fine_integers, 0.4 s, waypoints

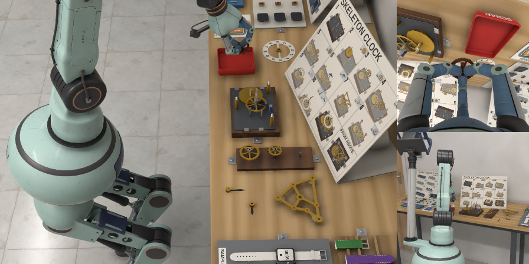R 402 152 114, 41 -1 -91, 31 94 12, 5, tips 0 -10 132, 9 5 132, -9 5 132. Base. Camera 302 -1231 1315, -2 66 -75, 100 -2 -4
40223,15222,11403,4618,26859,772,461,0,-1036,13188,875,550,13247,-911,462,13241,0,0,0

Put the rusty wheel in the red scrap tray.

39717,20805,5882,6486,24612,1893,0,0,-757,13014,421,296,12942,-410,361,12941,7,16,-1
